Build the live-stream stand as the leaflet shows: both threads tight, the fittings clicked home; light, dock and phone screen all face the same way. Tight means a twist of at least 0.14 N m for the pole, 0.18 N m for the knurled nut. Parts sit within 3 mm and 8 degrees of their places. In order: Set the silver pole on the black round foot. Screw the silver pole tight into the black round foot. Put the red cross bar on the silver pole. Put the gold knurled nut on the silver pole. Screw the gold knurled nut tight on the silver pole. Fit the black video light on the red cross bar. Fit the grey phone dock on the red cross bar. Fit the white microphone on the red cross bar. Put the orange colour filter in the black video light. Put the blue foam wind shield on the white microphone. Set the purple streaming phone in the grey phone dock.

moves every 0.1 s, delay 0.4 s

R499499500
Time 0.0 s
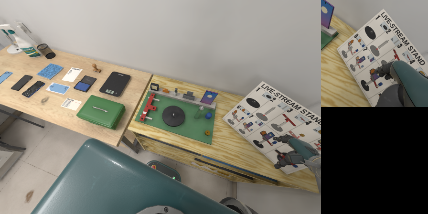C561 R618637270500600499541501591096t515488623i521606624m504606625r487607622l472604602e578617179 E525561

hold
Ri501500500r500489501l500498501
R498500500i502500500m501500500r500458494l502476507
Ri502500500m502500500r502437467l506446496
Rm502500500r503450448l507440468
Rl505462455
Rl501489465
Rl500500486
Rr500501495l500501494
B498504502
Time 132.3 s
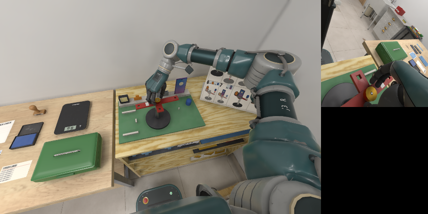C553 R492617346496600497440495420038t515520624i524573625m506573625r490540566l478540559e570558322 E487553

R499500500502451498500
R500500500502472498500
R501500500501491499500e493494500
hold
hold
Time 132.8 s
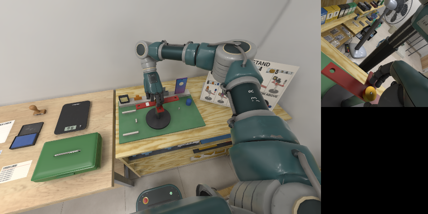C553 R492618345499600495540495408038t515520624i524573625m506573625r490540566l478540559e546553328 E487553

R498499498
Rt500505500i500496500m500496500
Rt500510500i500491500m500490500
Rt500502500i500499500m500499500
Rt500506499i499498500m500497499r500500499
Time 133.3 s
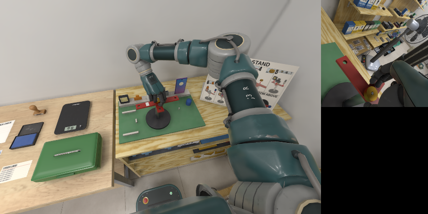C553 R493618346501600496561496421038t515520624i524573625m506573625r490540566l478540559e542551329 E487553

Rt501511497i499497499m500497498r500500497l501500497
Rt501515496i499493498m500493498
Ri500494499r500500497
R500499498r500500497l501500498
R500499498500509500500l501501498
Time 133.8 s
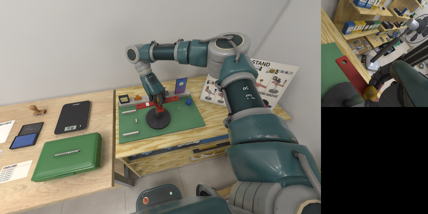C553 R493618346501600496561496421028t515526624i524569625m506568625r490540566l478540559e542551329 E487553

R500499498500530500500r500500497l500500498
R500500499500548500500l500500498e526509497
R501500498500556500500t502513497r500501497l500500498
R500499498500558500500e543504491
R500499497500558501500
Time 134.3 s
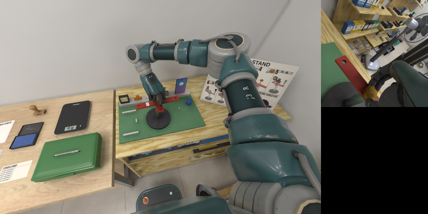C553 R493618346501600496557496418022t515529624i524566625m506565624r490540561l479540555e543551328 E487553

R500500497500558501500t504513497r500501499l500501499e551499483
R500500497500558501500
R499499497500558501500e548492476
R499500497500558501500r499501499l500501499
R499500497500554501500e533485477
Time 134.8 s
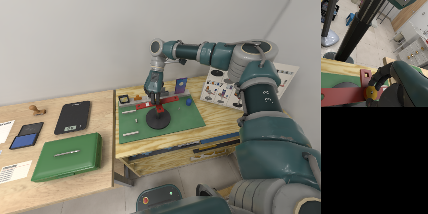C553 R493618346499600497465496406022t514529624i524565625m506565624r490541558l479540553e562554325 E487553

R498500497500544501500
R498500497501535501500e510477488
R498500497501531500500t505512496i498494498r500501499e500467492
R497500497500529500500
R498500497500526500500e491470496
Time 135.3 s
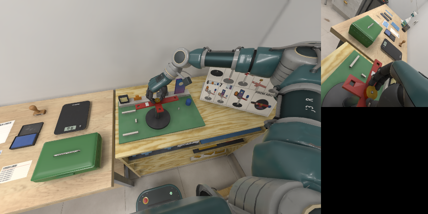C553 R492618346497600499402497482021t514529624i524566625m506565624r490542556l478542551e584548313 E487553

R498499497500523501500e496486497
R498500496500523501500e504505499
R497500496500523500500e507519502
R497500497500529500500e506530505
R497500497501539500500e499533510
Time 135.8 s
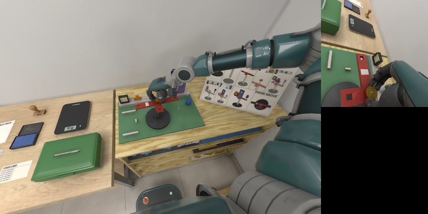C553 R492618346498600501407497538022t515528624i523566625m506564624r490543556l478542551e584532310 E487553

R497499498501547500500
R497499498501553500500
R497499498501556500500e454501527
R497499499501557500500
R497499499500557500500e445502522
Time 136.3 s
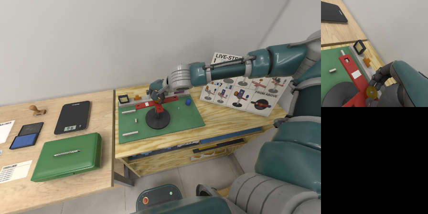C553 R492618346498600502438498579021t515529623i523566625m506565624r490543556l478542551e585542311 E487553

R497499499500558500500
R498499500500558499500e447492512
R498499500500557499500e449479506
R498499500501551499500e457476501
R498498500501530500500
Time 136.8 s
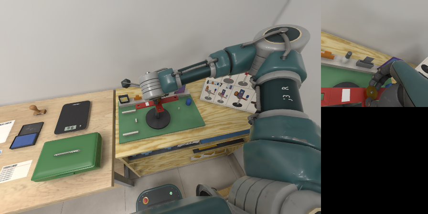C553 R493618346501600502533498594022t515529623i523566625m506565624r490543556l478542551e563544324 E487553

R499498500500510500500
R500499499500502500500
hold
hold
Rt502508498i500496499m500497499
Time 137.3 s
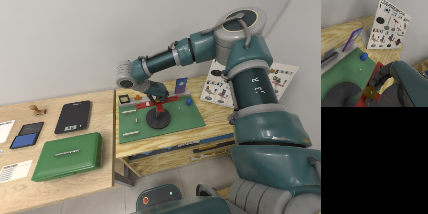C553 R493618346503600500594497535022t515529623i523566625m506565624r490543556l478542551e542538327 E487553

Rt500502500i500499500m500499500
Rt500499500i500501500m500501500
Rt500499500i500502500m500502500
Rt500499500i500502500m500503500
R499499499t501498500i500503500m500503500
Rt500495500i500504500m500505500r500499502l500499501
Rt500495500m500505500r500498506l500500503
Ri500502500r500499504l500499503
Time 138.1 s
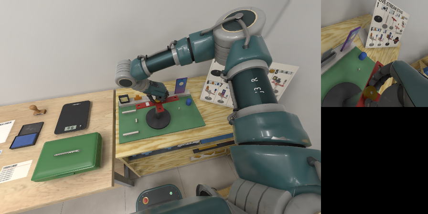C553 R493618346503600500594497533025t515527624i523567625m506566624r490543556l478542551e541538327 E487553

Ri500501500r500499503l501498506
R499500498500493500500m500501501r500499505
R499499499500472500500l500500503e512492497
R500498499500453500500i500501500r500500504l500500502
R500498498500444500500e535485490
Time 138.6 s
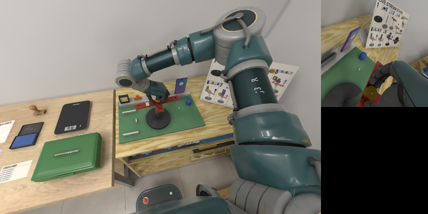C553 R493618346503600500594497533036t515522624i523572625m506572624r490541560l478541553e541538327 E487553

R500499497500443500500
R499499498501443500500e549494485
R499499498501443500500
R499499498500443500500e561513478
R500500498500445500500
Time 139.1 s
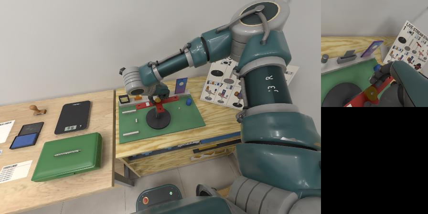C553 R493618346502600501561498579037t515521624i523573625m506573625r490540566l478540559e551533324 E487553

R500499499500450501500
R499499499500455501500e525496482
R498499500500462501500
R498499500500470501500
R499499500500476501500
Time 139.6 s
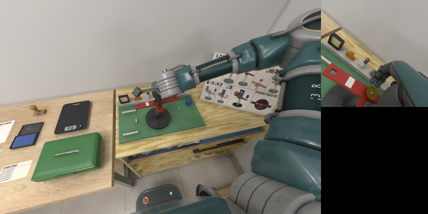C553 R492617345500600502463498593037t515521624i523573625m506573625r490540566l478539559e578535315 E487553

R500499500501478500500e500497498
R500499500501479500500e508515500
R499500500500477500500e515535502
R499500499500472500500e514546504
R499500498500468500500e507546506
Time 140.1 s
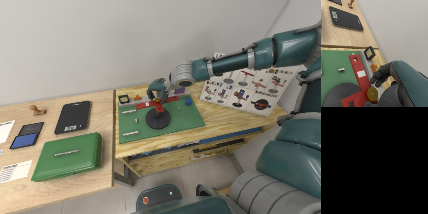C553 R492617345497600501414497551037t515521624i523573625m506573625r490540566l478539559e583530309 E487553

R499499498500467500500e499541508
R499500499500459500500e487538514
R499500499500449500500
R498500499500444500500e459515526
R498500499500443500500
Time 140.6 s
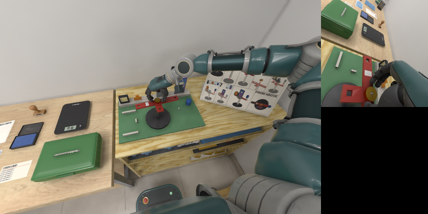C553 R492617346497600500400497507037t515521624i523573625m506573625r490540566l478539559e587546311 E487553

R498500499500443499500e448503524
R499500498500442499500e446497520
R499499499501442499500e447492516
R499499499501443498500
R499500499502443498500e455487508
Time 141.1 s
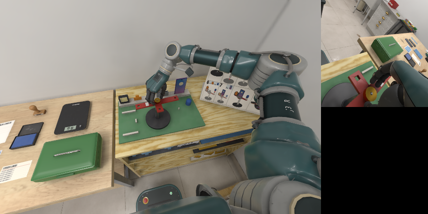C553 R492617346496600497432495426037t515521624i523573625m506573625r490540566l478539559e572558321 E487553

R499501499502444498500e461478504
R500500500501461498500
R501500500501483498500e488490500
R501500500
hold
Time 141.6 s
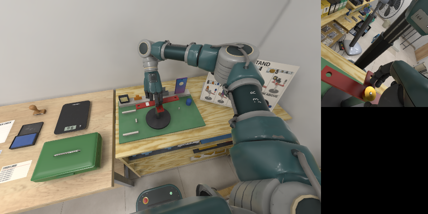C553 R492617345499600495530496405037t515521624i523573625m506573625r490540566l478539559e548555328 E487553

Rt500501500i500499500m500498500
Rt500506500i500494500m500492500
Rt500511500i500489500m500488500
Ri500490500m500495499
Rt500498500i500496500m500498499
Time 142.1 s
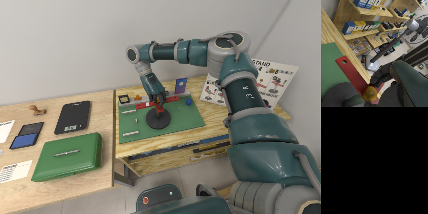C553 R493618346501600496561496421037t515521624i523573625m506573625r490540566l478539559e542550329 E487553

Rt500503499i500499499m500497499
Rt501508498i499498499m500494499r500500497l501500498
Rt501510498i499497499
R499500499500502500500t501510498i499496499m500494498r500500497l501501497
R500500499500518500500t501510498i500495499r500500497
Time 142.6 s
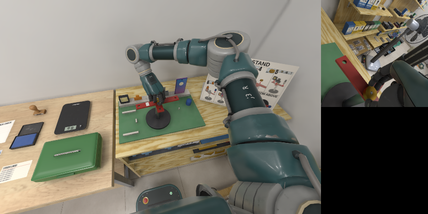C553 R493618346502600496561496421025t515526624i524566626m506566625r490540566l478539559e542550329 E487553

R500500499500539500500l500500498
R500500499500550501500r500500497l500500498e529507497
R500500499500553501500t502512497i499494499m499493498l500500498
R500499498500554500500t502513496i498494498m499492497r500501497l500501498e541500491
R500500498500555500500i498493498l500501498
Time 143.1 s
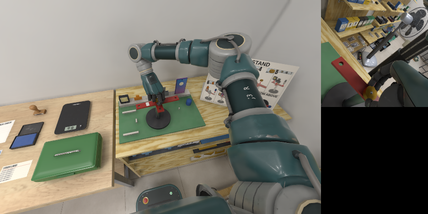C553 R493618346501600496546496411023t515527624i524566625m507565626r490540562l479540556e543551329 E487553

R500500498501554501500t503514496r500501498l500501498e549497483
R500499498501554501500m500494498r500501498l500501498
R500499498500554501500e546494477
R500499498500554501500
R499499497500550501500r499502499e531483478
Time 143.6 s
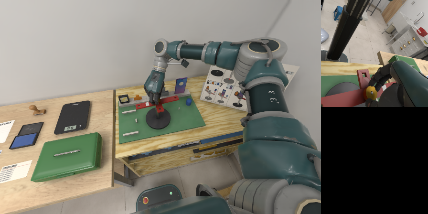C553 R492618346498600497452496413022t514528624i524565625m506563625r490541558l478541553e562552325 E487553

R499499497501544501500
R499499498501539500500
R499499497501532500500
R498499497501525500500e493468495
R499499497500522500500e489470497
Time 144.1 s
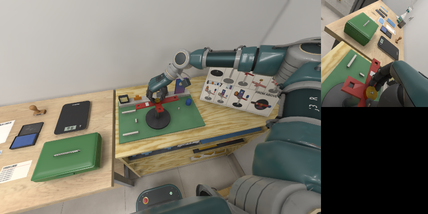C553 R492618346497600499401497488022t514528624i524565625m506564625r490543556l478542551e583547314 E487553

R499500497500521500500e493481498
R499500496500522500500e502501499
R498500496500526500500e510521501
R498500497501530500500e510534504
R498499498501533500500t506513497m500493497e505536507
